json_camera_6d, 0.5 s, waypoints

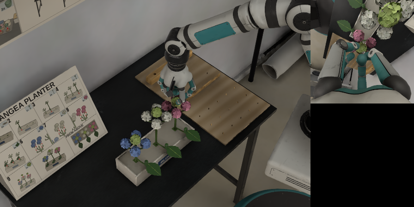R 70 -25 1729, 0 65 76, -37 -70 61, 34, tips 0 -24 146, -11 3 126, 18 24 147, 12 -18 100, -29 -9 146. Base. Camera 1545, 0 -65 -76
{"arm": {"position": [0.070, -0.025, 1.729], "rotation": [-0.928, 0.286, -0.240, -0.373, -0.702, 0.607], "gripper": 0.034, "thumb": [0.000, -0.024, 0.146], "index": [-0.011, 0.003, 0.126], "middle": [0.018, 0.024, 0.147], "ring": [0.012, -0.018, 0.100], "little": [-0.029, -0.009, 0.146]}, "base": [0.000, 0.000, 0.000]}

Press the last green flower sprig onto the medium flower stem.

{"arm": {"position": [0.089, -0.075, 1.640], "rotation": [-0.933, 0.275, -0.232, -0.359, -0.706, 0.611], "gripper": 0.035, "thumb": [0.000, -0.024, 0.146], "index": [-0.012, 0.004, 0.124], "middle": [0.018, 0.025, 0.147], "ring": [0.012, -0.017, 0.101], "little": [-0.030, -0.009, 0.146]}, "base": [0.000, 0.000, 0.000]}
